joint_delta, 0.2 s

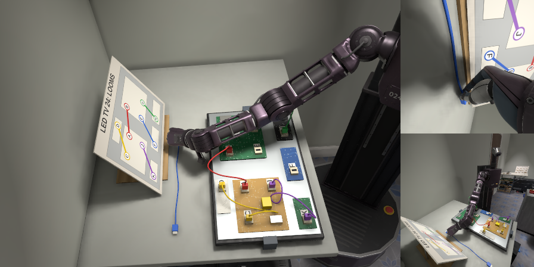R joints 43 32 17 31 133 63 -158, 424 -639 13, -60 -41 -69, 56 -83 1, 0, tips 13 33 105, 14 45 106, 5 37 53, -8 36 47, -18 35 43. Torso joints 689. Base. Camera 1019 -71 1040, -50 -38 -78, -55 83 -6

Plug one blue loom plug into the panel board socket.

R500500500500500500500501t500511497i502487495m500500501r500500500l500500500 B500500500
